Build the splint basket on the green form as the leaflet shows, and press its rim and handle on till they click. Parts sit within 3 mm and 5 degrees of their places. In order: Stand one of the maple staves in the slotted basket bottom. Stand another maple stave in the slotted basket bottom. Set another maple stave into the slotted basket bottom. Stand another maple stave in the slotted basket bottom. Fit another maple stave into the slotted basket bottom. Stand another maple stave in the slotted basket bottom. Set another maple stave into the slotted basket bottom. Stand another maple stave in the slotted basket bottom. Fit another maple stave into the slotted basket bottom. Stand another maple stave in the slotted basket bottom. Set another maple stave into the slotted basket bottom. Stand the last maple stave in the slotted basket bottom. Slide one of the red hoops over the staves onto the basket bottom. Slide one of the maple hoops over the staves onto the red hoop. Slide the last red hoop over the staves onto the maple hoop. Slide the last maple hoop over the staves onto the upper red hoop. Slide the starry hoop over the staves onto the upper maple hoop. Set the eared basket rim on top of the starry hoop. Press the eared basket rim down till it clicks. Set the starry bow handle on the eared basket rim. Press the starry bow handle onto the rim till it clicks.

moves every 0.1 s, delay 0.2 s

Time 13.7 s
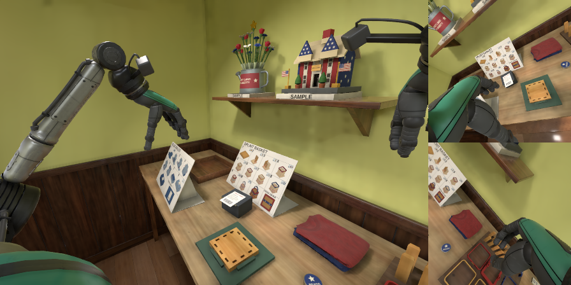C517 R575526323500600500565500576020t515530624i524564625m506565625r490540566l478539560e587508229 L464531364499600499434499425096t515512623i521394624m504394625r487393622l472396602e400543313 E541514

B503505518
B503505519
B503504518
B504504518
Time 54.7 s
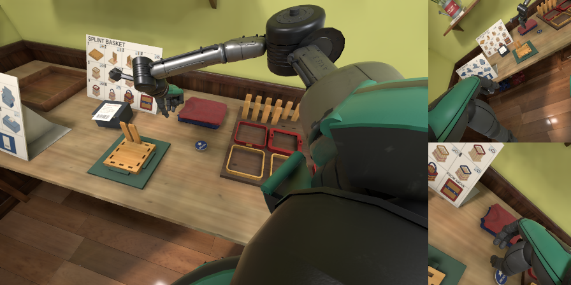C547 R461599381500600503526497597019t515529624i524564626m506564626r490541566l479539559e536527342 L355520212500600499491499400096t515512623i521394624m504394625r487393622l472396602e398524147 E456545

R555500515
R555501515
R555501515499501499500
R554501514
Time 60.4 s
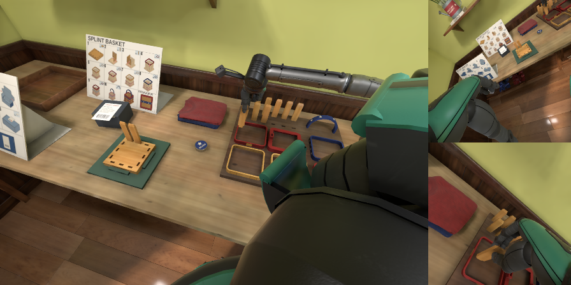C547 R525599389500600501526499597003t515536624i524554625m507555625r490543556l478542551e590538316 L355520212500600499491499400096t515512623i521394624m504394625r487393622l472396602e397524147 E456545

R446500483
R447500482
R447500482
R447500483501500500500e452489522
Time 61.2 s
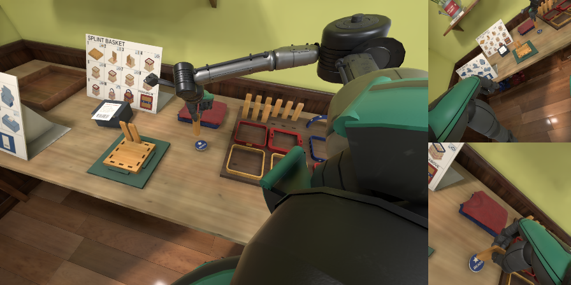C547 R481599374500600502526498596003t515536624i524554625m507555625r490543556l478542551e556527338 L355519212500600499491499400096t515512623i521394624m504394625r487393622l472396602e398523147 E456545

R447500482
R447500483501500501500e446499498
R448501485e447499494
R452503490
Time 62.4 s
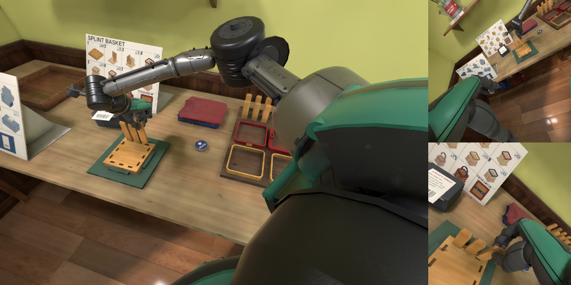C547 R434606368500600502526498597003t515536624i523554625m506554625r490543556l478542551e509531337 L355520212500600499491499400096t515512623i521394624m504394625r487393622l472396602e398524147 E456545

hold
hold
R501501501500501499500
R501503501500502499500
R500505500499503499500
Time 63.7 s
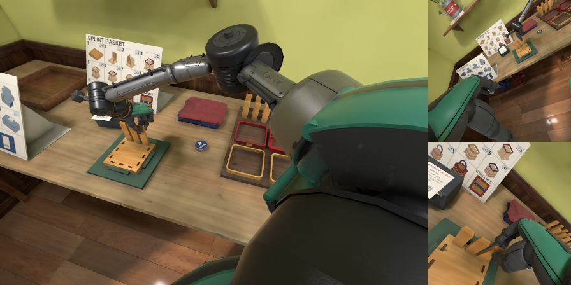C547 R434611369501600501529499596003t515536624i523554625m506554625r490543556l478542551e507534336 L355520212500600499491499400096t515512623i521394624m504394625r487393622l472396602e398524147 E456545

hold
Rt501512497i499494498m499494498
Rt500504499i500498499m500498499
Rt500499500i500501500m500501500
Ri500501500m500501500
Rt500498500i500502500m500502500
Rt500498500i500502500m500503500
Rt500496500i500504500m500504500
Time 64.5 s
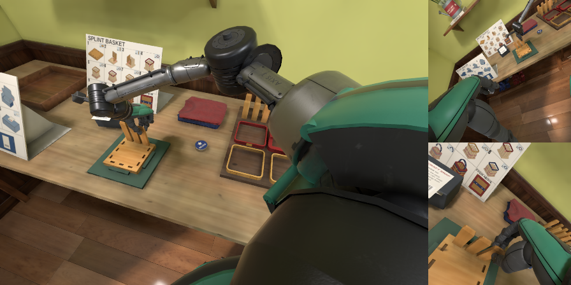C547 R434612369501600501529499596006t515534624i523555625m506556625r490543556l478542551e507535336 L355520212500600499491499400096t515512623i521394624m504394625r487393622l472396602e398524147 E456545

Rt500498500i500505500m500505500r500499502l500499502
Rr500499504l500499503
Ri500503500r500497505l501498506
R501498500t500498500i500503500m500503500r500499506l501499504
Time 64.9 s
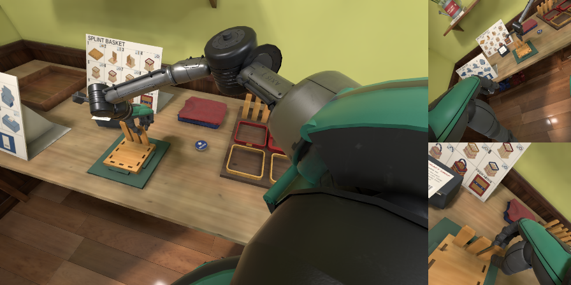C547 R434612369501600501529499596014t515531624i523559625m506560625r490542556l478542551e507535336 L355520212500600499491499400096t515512623i521394624m504394625r487393622l472396602e398524147 E456545

R501488500i500503500l500500503
R502477501r500501503l500500502e504485502
R511468504r500500502
R523467508r500500502
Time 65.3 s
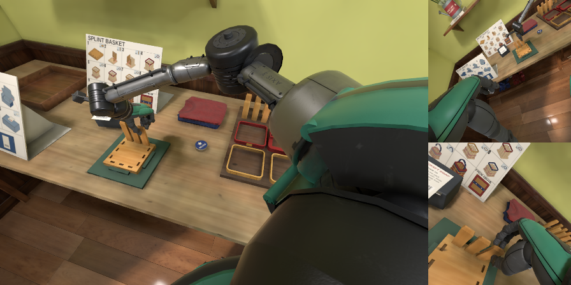C547 R434610369501600501529498596019t515530624i524563625m506564625r490540563l478540557e507534336 L355520212500600499491499400096t515512623i521394624m504394625r487393622l472396602e398524147 E456545

R537478513l501500501
R547493516499499500500r500500501
R553501518e549497508
R552501519l500499501e549497504
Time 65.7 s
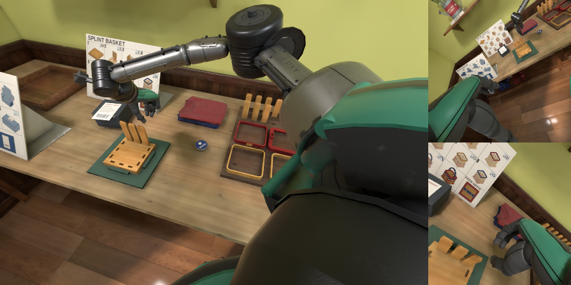C547 R443598372501600502529498596020t515529624i524564625m506564625r490541566l478540558e518527340 L355520212500600499491499400096t515512623i521394624m504394625r487393622l472396602e398523147 E456545

R552501519e549498500
R551500518
R552502517
R552503518
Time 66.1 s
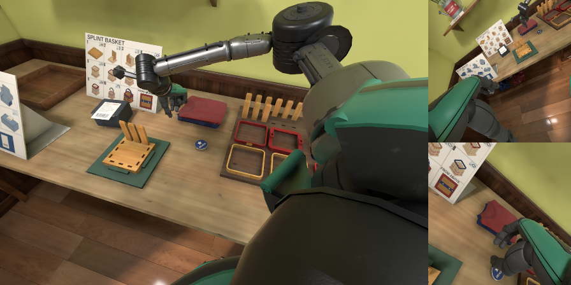C547 R465598380501600501528499596020t515529624i524564625m506564625r490540566l479539560e539526341 L355520212500600499491499400096t515512623i521394624m504394625r487393622l472396602e398523147 E456545

R552501519
R552501519
R552500518500499500500
R552500518
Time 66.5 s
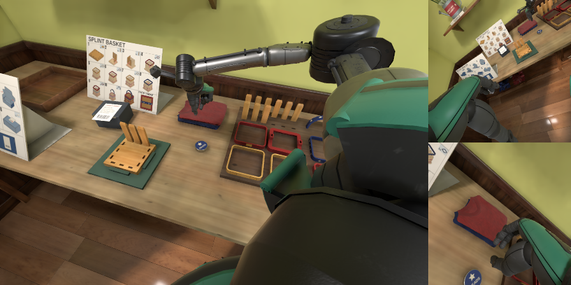C547 R486600388501600501528499596020t515529624i524564625m506564625r490540566l479539560e558529338 L355521212500600499491499400096t515512623i521394624m504394625r487393622l472396602e398524147 E456545

R552501518
R552501518499500500500
R551501518
R551501519
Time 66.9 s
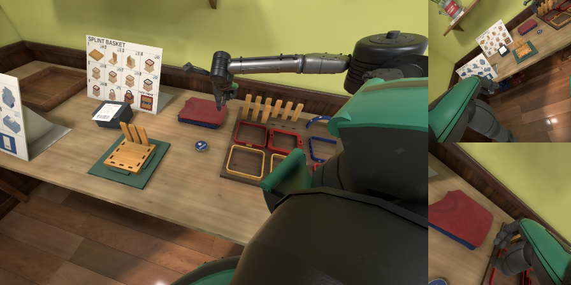C547 R508600395501600501527499596020t515529624i524564625m506564625r490540566l479539560e574532330 L355521212500600499491499400096t515512623i521394624m504394625r487393622l472396602e398524147 E456545

R552501519e521510480
R552501518e519511481
R552501518e516510482
R551500518e513507485
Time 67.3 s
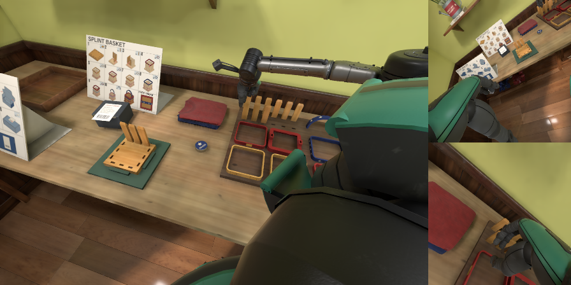C547 R530600403500600500527500596020t515529624i524564625m506564625r490540566l479539560e585535322 L355520212500600499491499400096t515512623i521394624m504394625r487393622l472396602e398524147 E456545

R549503517
R545508515500500500500
R531513511
R517517506
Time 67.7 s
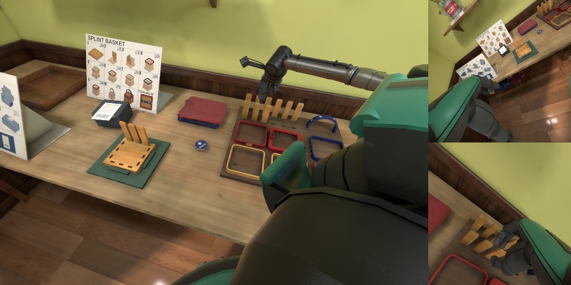C547 R551601411500600500527500596020t515529624i524564625m506564625r490540566l479539560e591538316 L355520212500600499491499400096t515512623i521394624m504394625r487393622l472396602e398523147 E456545

R506512502
hold
R500500500
hold
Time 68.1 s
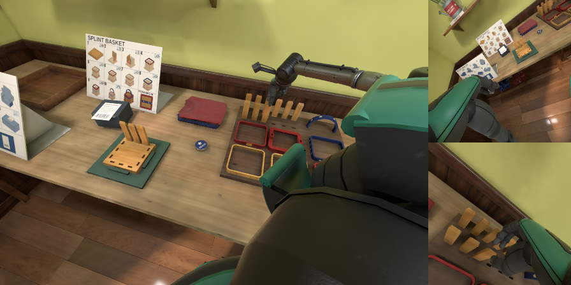C547 R560606414500600500527500596020t515529624i524564625m506564625r490540566l479539560e591538315 L355520212500600499491499400096t515512623i521394624m504394625r487393622l472396602e398523147 E456545

R500501500
R499508500500499500500
R499515500
R500519500
R500517500
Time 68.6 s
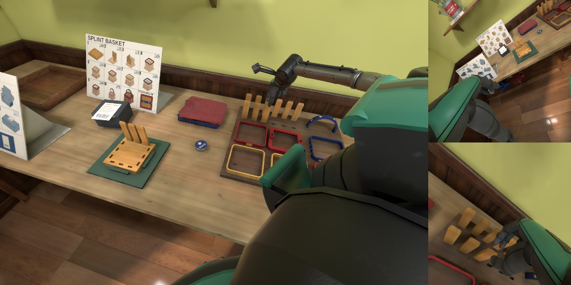C547 R560608414500600500527500596020t515529624i524564625m506564625r490540566l479539560e591538316 L355520212500600499491499400096t515512623i521394624m504394625r487393622l472396602e398523147 E456545

R500511499
hold
hold
Rt500503500i500498500m500498500
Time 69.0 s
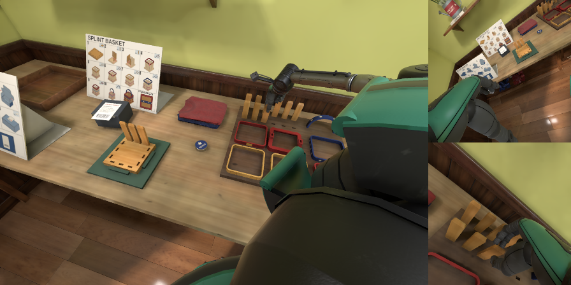C547 R560615414500600500527500596020t515529624i524564625m506564625r490540566l479539560e589537317 L355520212500600499491499400096t515512623i521394624m504394625r487393622l472396602e398523147 E456545

Rt500505500i500496500m500495500
R500500500500499500500i500496500
Rt500504500i500495500m500495500
Rt500504500i500495500m500495500
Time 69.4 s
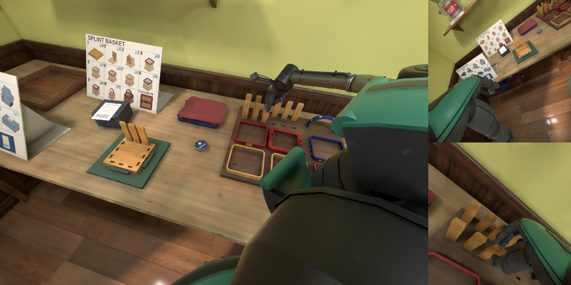C547 R560615414500600500526500596014t515532624i524562625m506561625r490540566l479539560e589537317 L355520212500600499491499400096t515512623i521394624m504394625r487393622l472396602e398523147 E456545

Rt500504500i500495500m500495500
Rt500504500i500495500m500495500
Rt500502500i500499500m500499500
Rt501508497i499497498m500497498r500500499l500500499
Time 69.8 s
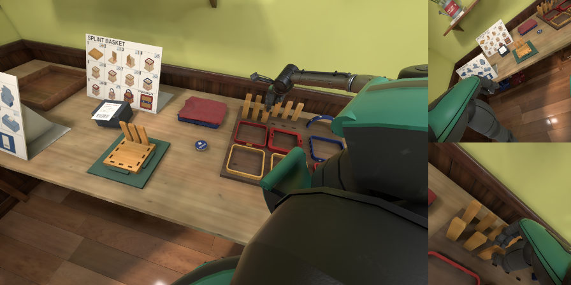C547 R560615414500600500526500597006t515536625i524557626m506556626r490540566l479539560e590538317 L355520212500600499491499400096t515512623i521394624m504394625r487393622l472396602e398523147 E456545

Rt502515494i499495497m499495496r500500497l501500497
R500498500t502518493i498492497m499492496
R500490500t502516494r500500497l501501497
R500481499r500500497l501501497
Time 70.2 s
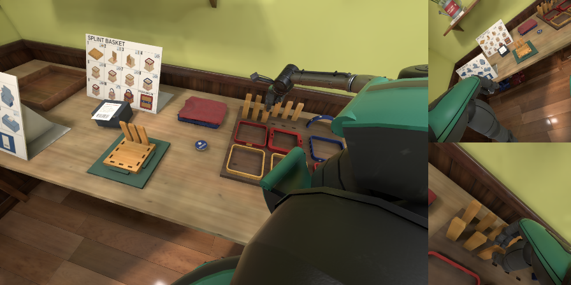C547 R560615414500600500526500597003t515537624i524556625m506556625r490540564l479539558e590538317 L355520212500600499491499400096t515512623i521394624m504394625r487393622l472396602e398523147 E456545

R498469492r500500497
R493463483r500500497l500500498
R480469474500495500500
R467481470500489500500r500501497l500500498e510505485
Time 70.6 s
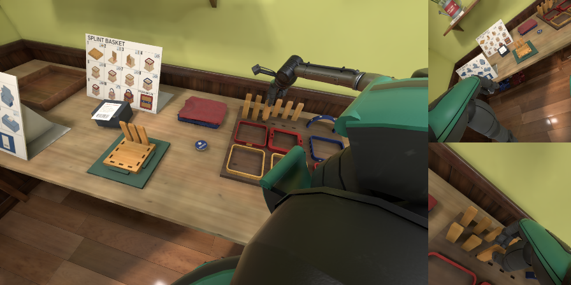C547 R559605411500600500526500597003t515538624i523556625m506555625r490540561l479540554e592538314 L355520212500600499491499400096t515512623i521394624m504394625r487393622l472396602e398523147 E456545

R457492472500484500500e505504492
R451498475499481501500e501502498
R450501477499479501500t501515494r500501498l500501499e498500503
R450501478500479501500e496498506
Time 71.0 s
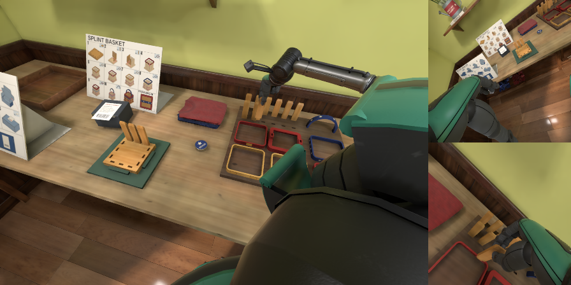C547 R545598400500600501509499600003t515538624i523556625m506555625r490541558l479540552e596540308 L355520212500600499491499400096t515512623i521394624m504394625r487393622l472396602e398523148 E456545

R450502479500480500500e494498509
R450500479500480500500r499501499l500501499
R450500478500480501500
R450501478499480501500
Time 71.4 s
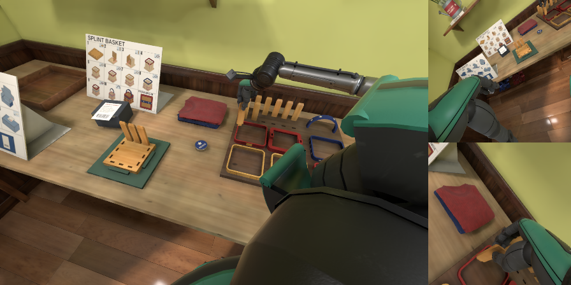C547 R524599391500600501480499598003t515538624i523556625m506555625r490542556l479541551e595539311 L355520212500600499491499400096t515512623i521394624m504394625r487393622l472396602e398524147 E456545

R450501478499480501500
R450500479500480501500
R451500478500480501500
R451500478500480501500
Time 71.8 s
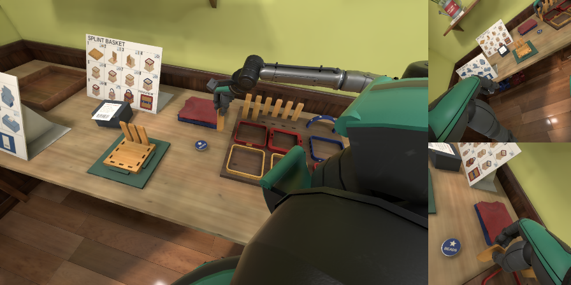C547 R503599382499600500452500588003t515538624i523556625m506555625r490542556l478542551e590537317 L355520212500600499491499400096t515512623i521394624m504394625r487393622l472396602e398524147 E456545

R451500479500480501500
R451501479500480501500
R450501479500480501500
R450500478500480500500e467491521
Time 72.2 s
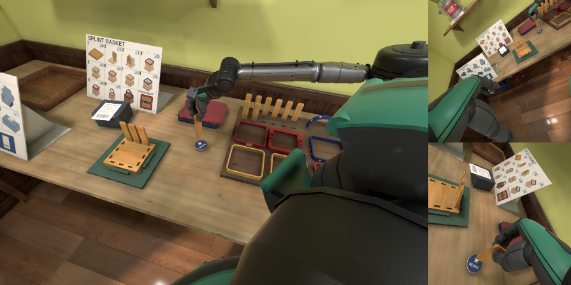C547 R482599373499600500429499570003t515538624i523556625m506555625r490542556l478542551e581534326 L355520212500600499491499400096t515512623i521394624m504394625r487393622l472396602e398524147 E456545

R451500478500480500500e462490520
R451500479500480501500e460490518
R452501481500481501500
R454502486501483501500
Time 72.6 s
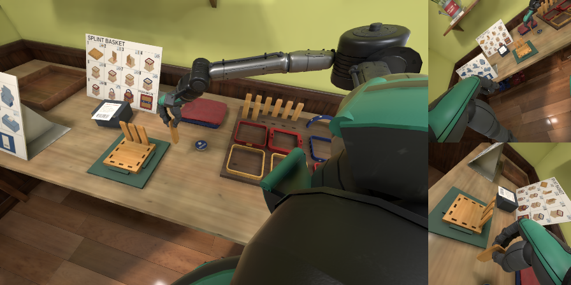C547 R461600363499600499411499547003t515538624i523556625m506555625r490542556l478542551e566530335 L355520212500600499491499400096t515512623i521394624m504394625r487393622l472396602e398523147 E456545

R459505495500488501500
R466509504500494501500
R476513509
R484514510
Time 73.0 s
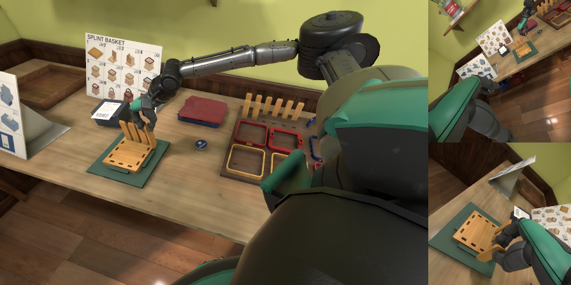C547 R443601359498600499404499527003t515538624i523556625m506555625r490542556l478542551e549528340 L355519212500600499491499400096t515512623i521394624m504394625r487393622l472396602e398523147 E456545

R492510506500500500500
hold
R501500501
hold
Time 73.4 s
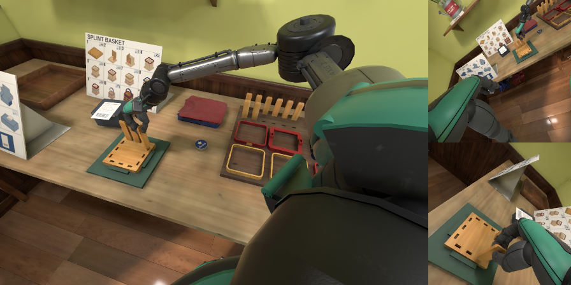C547 R437606362498600499403499526003t515538624i523556625m506555625r490542556l478542551e540530342 L355519212500600499491499400096t515512623i521394624m504394625r487393622l472396602e398523147 E456545

R501500500501500501500
R501502501501499502500
R502504501501498504500
R502505501501498504500
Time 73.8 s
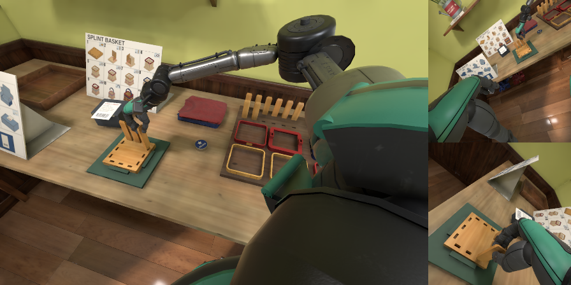C547 R437606362497600500403497526003t515538624i523556625m506555625r490542556l478542551e540530342 L355519212500600499491499400096t515512623i521394624m504394625r487393622l472396602e398523147 E456545

R502505500t501514495m499492496r500501500
R501506500
R500506500
R499506500
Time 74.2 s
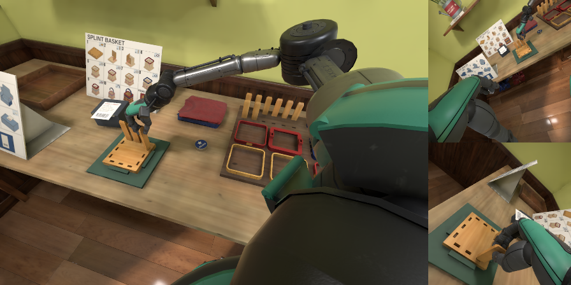C547 R437608362493600501403493523003t515538624i523556625m506555625r490543556l478542551e542532341 L355519212500600499491499400096t515512623i521394624m504394625r487393622l472396602e398523147 E456545

R500505500
R500505500
R500503500
hold
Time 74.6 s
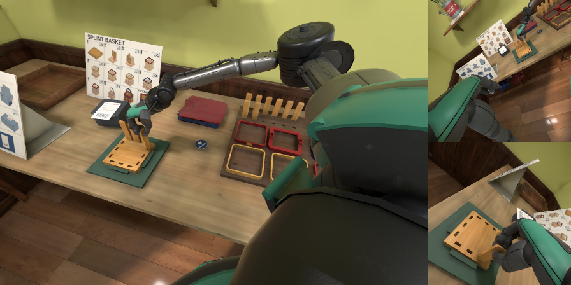C547 R437610362493600501403493524003t515538624i523556625m505555625r490543556l478542551e542533342 L355519212500600499491499400096t515512623i521394624m504394625r487393622l472396602e398523147 E456545

hold
Rt500507498i499496498m500496498
Rt501500500i500499500m500499500
Rt500499500i500501500m500501500
Rt500499500i500502500m500502500
Rt500499500i500503500m500503500
Rt500498500i500503500m500503500
Rt500497500i500503500m500503500
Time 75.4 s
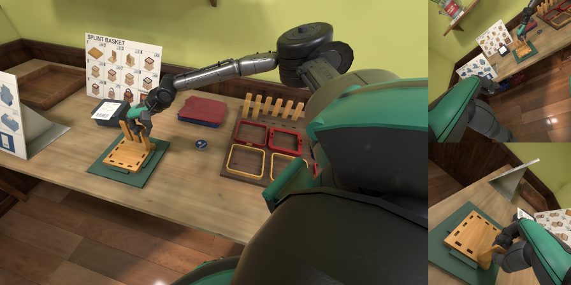C547 R437611362493600501403493524007t515535624i523557625m505557625r490543556l478542551e541533342 L355519212500600499491499400096t515512623i521394624m504394625r487393622l472396602e398523147 E456545

Ri500503500m500503500r500498503l500499504
Rl500499503
Rm501502500r500498506l501498505
R500494500t501497500i501502500m501503500r500500504l500500503e502494499
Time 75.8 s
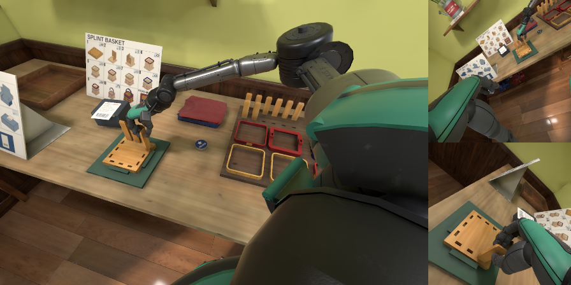C547 R437611362493600501403493524013t514533624i523561625m505560625r490543557l478541552e541533342 L355519212500600499491499400096t515512623i521394624m504394625r487393622l472396602e398523147 E456545

R500483500r500500503l500501503e504490499
R506472503500502500500r500500502l500500502
R516467507500506500500i500501500r500500502
R527471513500511500500r500500502
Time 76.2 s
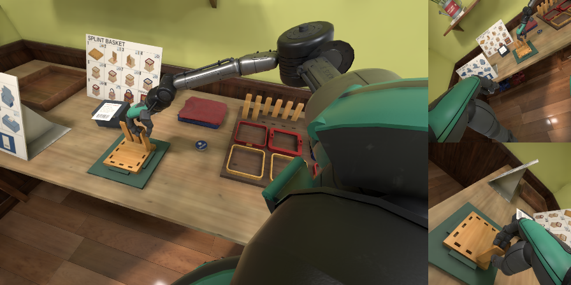C547 R437609363493600501403493523018t515530624i524563625m506564625r490541562l478540556e542532342 L355520212500600499491499400096t515512623i521394624m504394625r487393622l472396602e398523147 E456545

R538485518499516500500r500500502l501500501
R544498521499519499500
R546501523499519499500r500499501
R545501522499519499500r500499501l500499501
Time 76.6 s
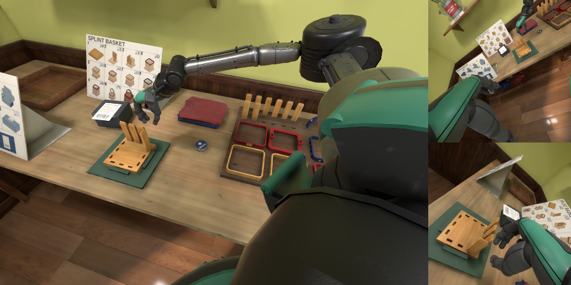C547 R448598368493600502408493537020t515530624i524564625m506564625r490541565l478540558e553529340 L355520212500600499491499400096t515512623i521394624m504394625r487393622l472396602e398524147 E456545

R545501522499519499500
R545501522499519499500
R546501522499518499500
R546501522500518499500
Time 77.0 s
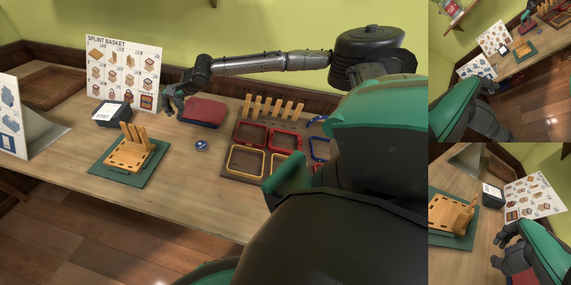C547 R467599377495600502421495562020t515530624i524564625m506564625r490540566l478539559e567531335 L355520212500600499491499400096t515512623i521394624m504394625r487393622l472396602e398524147 E456545

R546501522500519499500
R545501522499519499500
R545501522499519499500
R545501522499519499500
